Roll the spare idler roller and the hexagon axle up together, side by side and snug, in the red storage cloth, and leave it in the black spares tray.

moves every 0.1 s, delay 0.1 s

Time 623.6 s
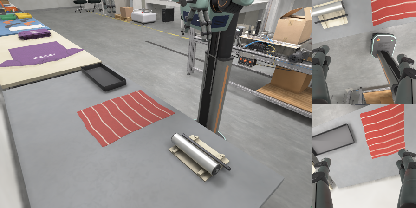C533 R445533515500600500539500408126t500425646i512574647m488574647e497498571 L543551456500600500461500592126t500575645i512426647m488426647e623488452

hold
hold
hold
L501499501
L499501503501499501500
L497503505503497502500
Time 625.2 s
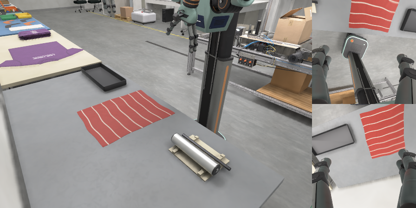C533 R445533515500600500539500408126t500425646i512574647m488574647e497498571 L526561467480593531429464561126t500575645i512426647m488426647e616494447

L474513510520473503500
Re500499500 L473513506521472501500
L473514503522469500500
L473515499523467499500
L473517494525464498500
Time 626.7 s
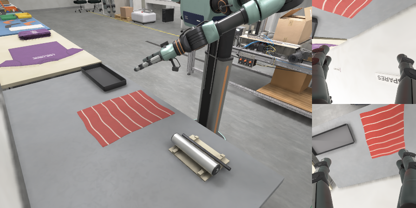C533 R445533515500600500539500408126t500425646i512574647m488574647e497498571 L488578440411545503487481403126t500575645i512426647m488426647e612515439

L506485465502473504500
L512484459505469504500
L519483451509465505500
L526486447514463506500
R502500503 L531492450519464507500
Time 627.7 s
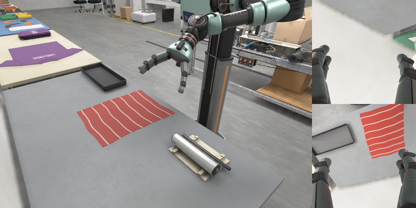C533 R445533515500600500539500408126t500425646i512574647m488574647e497498571 L509572394447555435585529456126t500575645i512426647m488426647e618525440

Re499503499 L535520488530470505500e500533502
L531521491527474503500
L526522492522479501500
L522523493518482499500
L518524495515485498500
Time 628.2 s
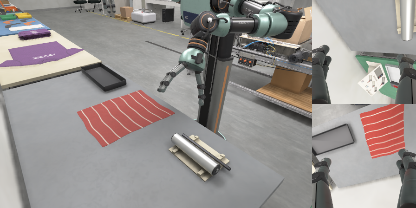C533 R445533515500600500539500408126t500425646i512574647m488574647e497497571 L525584387472582450588542519126t500575645i512426647m488426647e618540441

L514525498513487497500
L512525501512489496500
L508524505512492495500
L505523508511493495500
L503521511511494496500
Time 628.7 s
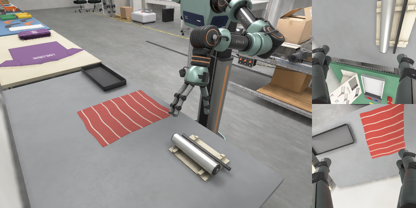C533 R445533515500600500539500408126t500425646i512574647m488574647e497497571 L532598386487594468583528548126t500575645i512426647m488426647e608558444

L501520514511495496500
L499517515510497496500
L497515515509498497500
L497512515508498497500
L497510514507499497500
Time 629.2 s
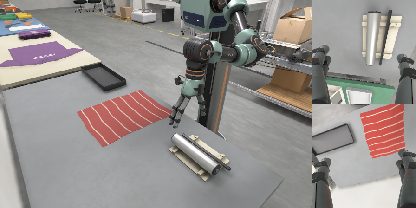C533 R444533515500600500539500408126t500425646i512574647m488574647e497497571 L532610393495599487580512559126t500575645i512426647m488426647e598567447

L497508513507499497500
L497506512506499498500
L498504510504500499500
L499502507502500499500
L500500504
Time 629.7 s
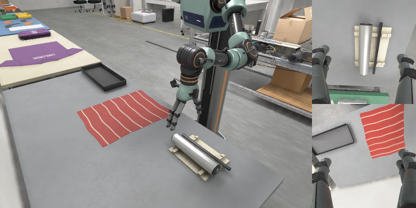C533 R444533515500600500539500408126t500425646i512574647m488574647e497497571 L530615399500600499579501561126t500575645i512426647m488426647e591571449

L501499503501500500500
L501499502
hold
hold
hold
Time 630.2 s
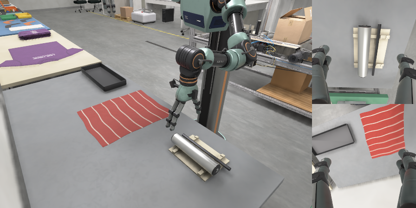C533 R445533515500600500539500408126t500425646i512574647m488574647e497497571 L530615400500600500579500561126t500575645i512426647m488426647e591571449

hold
L501498502
L502497503
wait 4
R502501503
R501502502499501500500
R499503501498502500500e495511499
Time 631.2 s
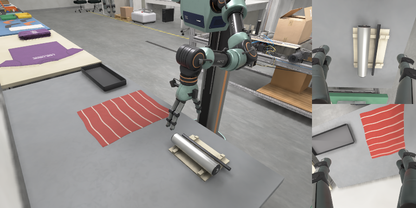C533 R444533515500600500539500408126t500425646i512574647m488574647e497498571 L530615400500600500579500561126t500575645i512426647m488426647e591571449

R497505500497503500500e493515499
R495508500497504501500e492517498
R494509499496505501500e492519498
R494511499495506500500e491521498
R493513499495506500500e492523499
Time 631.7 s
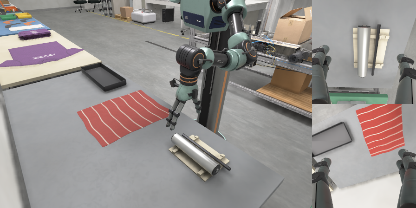C533 R441537513500600494532495405126t500425646i512574647m488574647e493507571 L530615400500600500579500561126t500575645i512426647m488426647e591571449

R492514499495507500500e493526501
R492515500494509500500e493527501
R492518501493510500500
R491520503493510500500
R491520505493511500500
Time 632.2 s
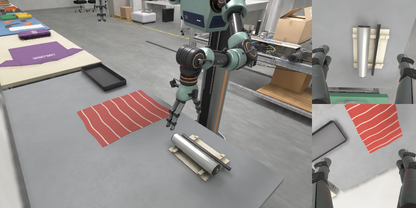C533 R436545511499599485519486403126t500425646i512574647m488574647e490520571 L530615400500600501579500561126t500575645i512426647m488426647e591571449

R492522507493512500500
R494522508493513500500
R494526512493515499500
R493534518495518497500
R492542525498521496500
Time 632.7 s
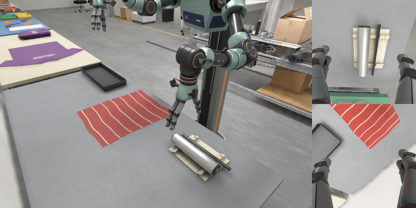C533 R432557514494596473495473404126t500425646i512574647m488574647e489542573 L530615400500600500579500561126t500575645i512426647m488426647e591571449

R494547530499523496500
R497546531499523496500
R500545533500523496500
R502545534501523496500
R504544535502522496500
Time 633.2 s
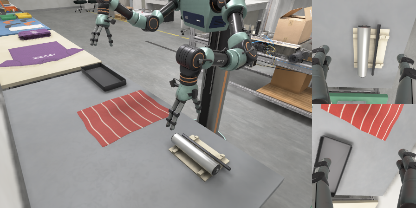C533 R429584530490596474451472417126t500425646i512574647m488574647e495569582 L530615400500600500579500561126t500575645i512426647m488426647e591571449

R506545537504522496500
R507542536504521497500
R509539535505520497500
R510533533504518497500
R510529530504516498500
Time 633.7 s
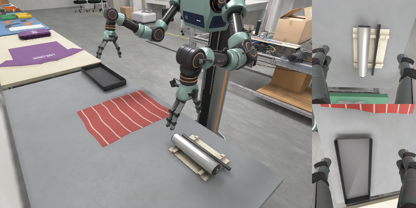C533 R432607549488598485421481441126t500425646i512574647m488574647e505585591 L530615400500600500579500561126t500575645i512426647m488426647e591571449

R510524526504514499500
R509519521503511499500
R508515518502509499500
R506510514502506500500
R504506509502504500500
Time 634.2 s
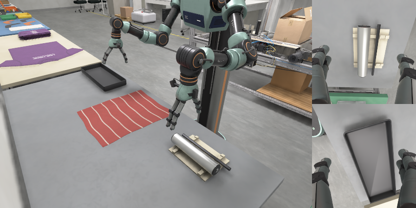C533 R436618560487599493410485458126t500425646i512574647m488574647e510591595 L530615400500600500579500561126t500575645i512426647m488426647e591571449

R502502504
hold
hold
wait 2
R501499502
R501498503
